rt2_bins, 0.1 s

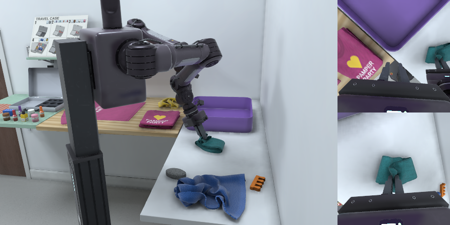R 438 -13 46, 28 -33 -90, 39 -82 42, 6. L 445 193 147, 0 0 -100, 0 -100 0, 22. Base. Camera -285 -1146 645, 41 85 -33, 89 -45 -4

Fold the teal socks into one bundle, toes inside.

0 128 128 128 128 128 128 194 128 128 128 128 128 128 204 128 128 128
